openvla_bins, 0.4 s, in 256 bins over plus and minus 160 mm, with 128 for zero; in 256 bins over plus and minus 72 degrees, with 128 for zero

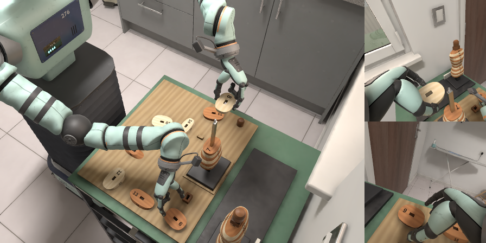R -28 243 949, 33 77 55, -70 59 -41, 42, tips 12 2 105, 12 77 105, 5 36 62. L 115 -52 844, -27 81 52, -80 -49 35, 26, tips 12 -13 104, 12 -64 105, 6 -38 53. Base. Camera 983, -1 -57 -82

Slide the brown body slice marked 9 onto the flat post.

131 146 131 128 128 128 134 128 128 128 128 128 128 128 128 128 119 139 121 128 128 129 34 128 128 128 128 128 128 128 128 128 128 128 128
